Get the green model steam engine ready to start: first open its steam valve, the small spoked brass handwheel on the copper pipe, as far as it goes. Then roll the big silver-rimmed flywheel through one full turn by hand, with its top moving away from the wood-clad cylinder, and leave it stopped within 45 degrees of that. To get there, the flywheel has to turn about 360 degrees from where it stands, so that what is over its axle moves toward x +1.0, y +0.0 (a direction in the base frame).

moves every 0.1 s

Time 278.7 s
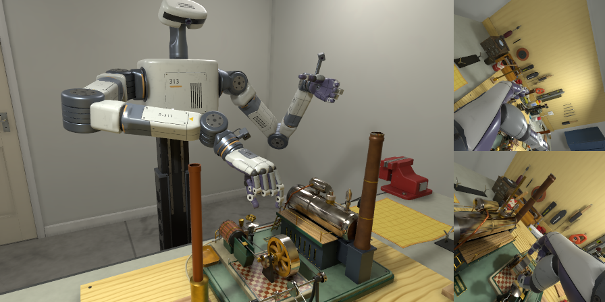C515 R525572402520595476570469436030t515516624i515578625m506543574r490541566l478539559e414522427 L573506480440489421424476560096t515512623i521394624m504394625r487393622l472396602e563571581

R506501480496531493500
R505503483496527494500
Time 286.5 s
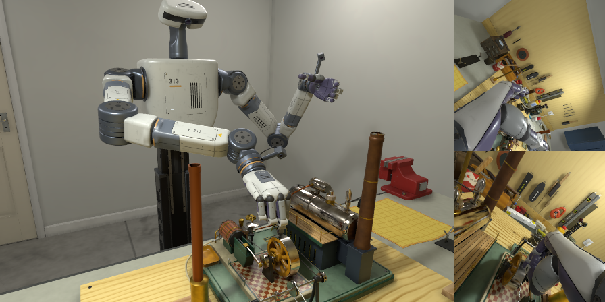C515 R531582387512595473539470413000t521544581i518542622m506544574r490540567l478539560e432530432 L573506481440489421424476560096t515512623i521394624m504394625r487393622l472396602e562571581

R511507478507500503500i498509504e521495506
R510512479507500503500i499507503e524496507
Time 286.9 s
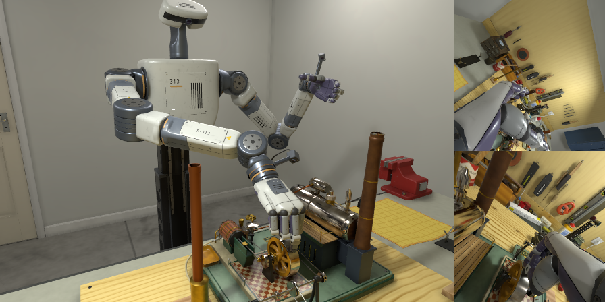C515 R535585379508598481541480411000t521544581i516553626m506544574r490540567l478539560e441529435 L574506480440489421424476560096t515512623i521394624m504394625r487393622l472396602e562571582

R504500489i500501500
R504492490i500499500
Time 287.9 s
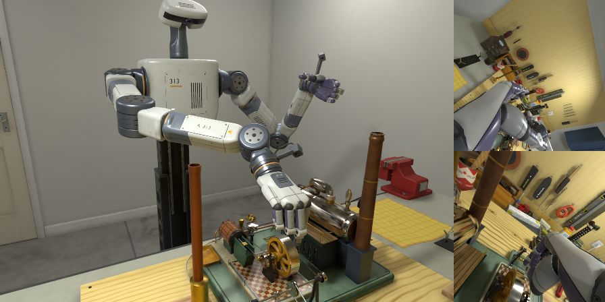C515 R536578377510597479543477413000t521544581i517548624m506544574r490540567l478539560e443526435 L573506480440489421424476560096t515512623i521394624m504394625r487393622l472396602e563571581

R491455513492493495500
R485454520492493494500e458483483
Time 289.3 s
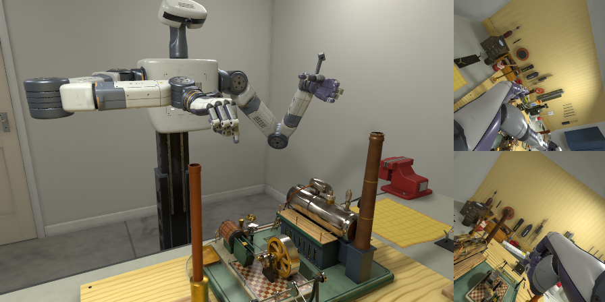C515 R506537416538582457554442439000t521544581i517548624m506544574r490540567l478539560e394514427 L573506480440489421424476560096t515512623i521394624m504394625r487393622l472396602e562571581

hold
R499500501500500500500
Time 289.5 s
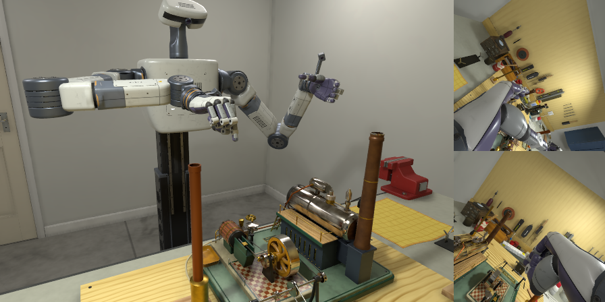C515 R505536416538582457555442439000t521544581i517548624m506544574r490540567l478539560e393514427 L573506480440489421424476560096t515512623i521394624m504394625r487393622l472396602e562571581

hold
hold
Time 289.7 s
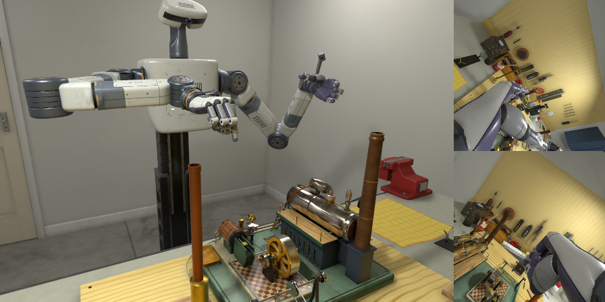C515 R505536416538582457554442439000t521544581i517548624m506544574r490540567l478539560e393514427 L573506480440489421424476560096t515512623i521394624m504394625r487393622l472396602e562571581

R500500499i500501500
Rt499501508i499509503m500500504
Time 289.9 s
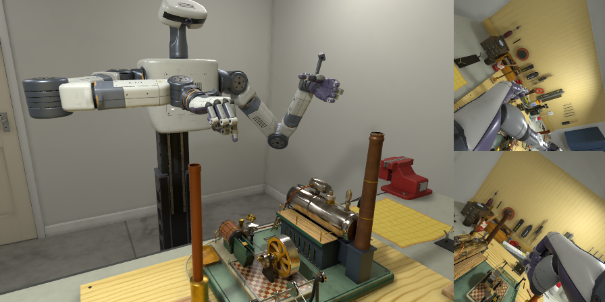C515 R505536416538582457554442439000t521544581i517548624m506544575r490540567l478539560e393514427 L573506480440489421424476560096t515512623i521394624m504394625r487393622l472396602e562571581

Rt498492529i499528505m499501520r500499513l501498505
Rt495468542i500546502m498529544r499507537l500501526
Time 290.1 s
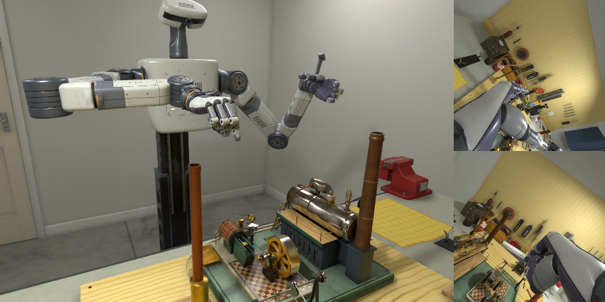C515 R505536416538582457554442439000t520542598i516565628m505543587r490538573l478537563e393514427 L573506480440489421424476560096t515512623i521394624m504394625r487393622l472396602e562571581

Rt495449534i504543499m498554545r498544554l497525546
Rt496454516i502527497m499553529r498561542l493555541
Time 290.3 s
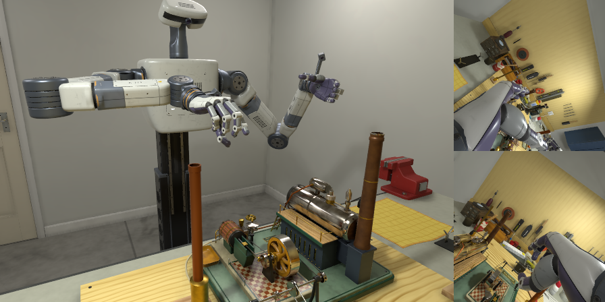C515 R505536416538582457554442439064t516508625i518595627m504579623r488560615l476547598e393514427 L573506480440489421424476560096t515512623i521394624m504394625r487393622l472396602e562571581

Rt498471501i504516496m500535508r499553519l493559519
Rt500488498m500518500r500527501l497543497
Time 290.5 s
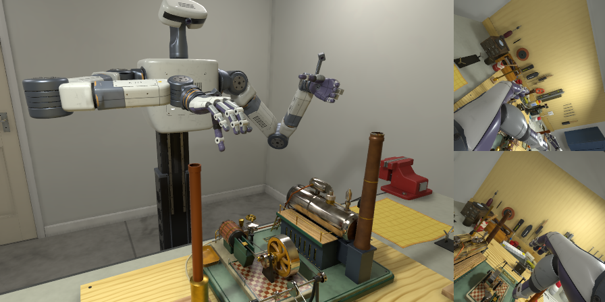C515 R505536416538582457554442439094t515491624i520601626m504599626r488597623l471591608e393514427 L573506480440489421424476560096t515512623i521394624m504394625r487393622l472396602e562571581

Rr500514498l500519492
hold
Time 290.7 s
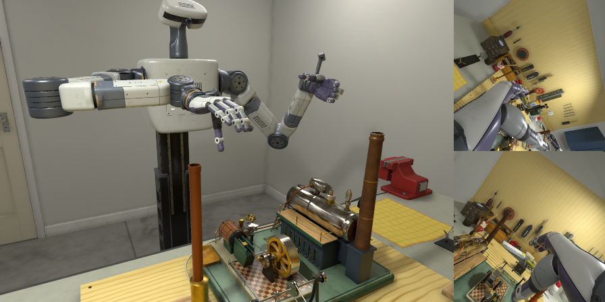C515 R505536416538582457554442439096t515489623i521602625m504606625r488604622l472602604e393514427 L573506480440489421424476560096t515512623i521394624m504394625r487393622l472396602e562571581

Rt500499500l501504498
hold
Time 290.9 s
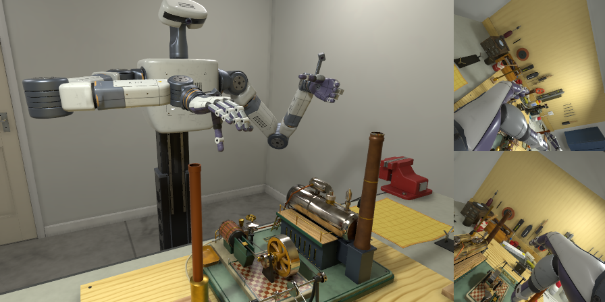C515 R505536416538582457554442439096t515488623i521602625m504606625r488607622l472604602e393514427 L573506480440489421424476560096t515512623i521394624m504394625r487393622l472396602e562571581

hold
hold
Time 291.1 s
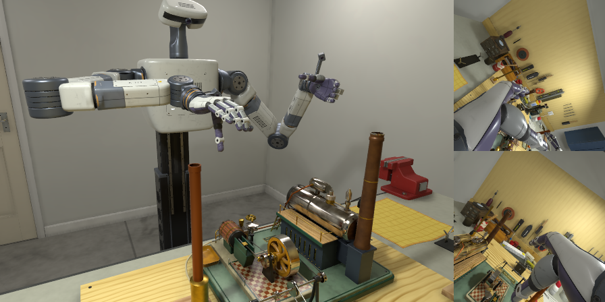C515 R505536416538582457554442439096t515488623i521602625m504606625r488607622l472604602e393514427 L573506480440489421424476560096t515512623i521394624m504394625r487393622l472396602e562571581

hold
hold
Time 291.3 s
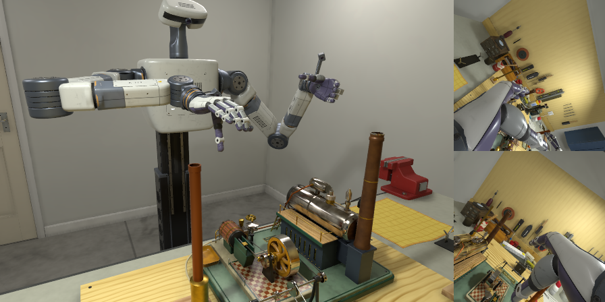C515 R505536416538582457554442439096t515488623i521602625m504606625r488607622l472604602e393514427 L573506480440489421424476560096t515512623i521394624m504394625r487393622l472396602e562571581

hold
hold
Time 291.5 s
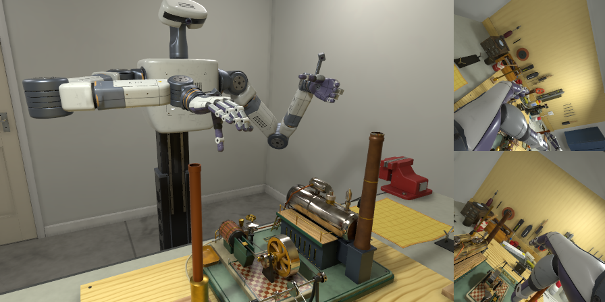C515 R505536416538582457554442439096t515488623i521602625m504606625r488607622l472604602e393514427 L573506480440489421424476560096t515512623i521394624m504394625r487393622l472396602e562571581

hold
hold
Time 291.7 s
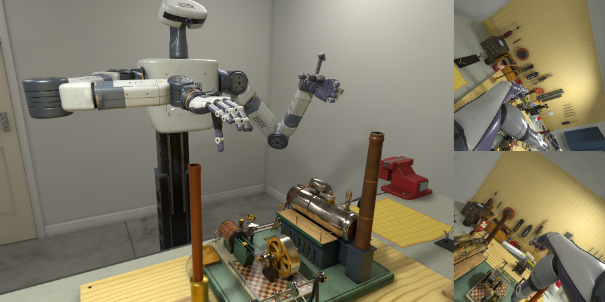C515 R505536416538582457554442439096t515488623i521602625m504606625r488607622l472604602e393514427 L573506480440489421424476560096t515512623i521394624m504394625r487393622l472396602e562571581

hold
hold
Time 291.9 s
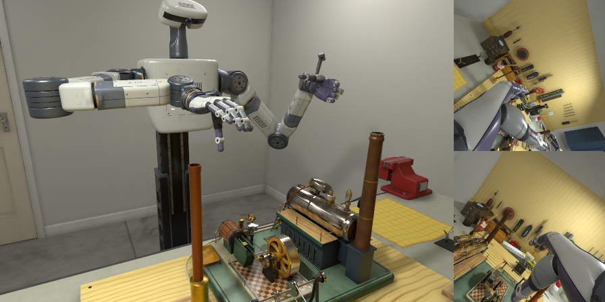C515 R505536416538582457554442439096t515488623i521602625m504606625r488607622l472604602e393514427 L573506480440489421424476560096t515512623i521394624m504394625r487393622l472396602e562571581

hold
hold
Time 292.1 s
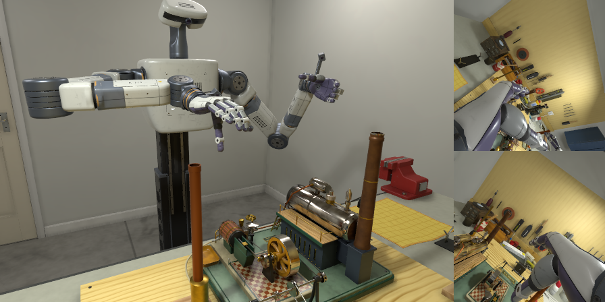C515 R505536416538582457554442439096t515488623i521602625m504606625r488607622l472604602e393514427 L573506480440489421424476560096t515512623i521394624m504394625r487393622l472396602e562571581

done
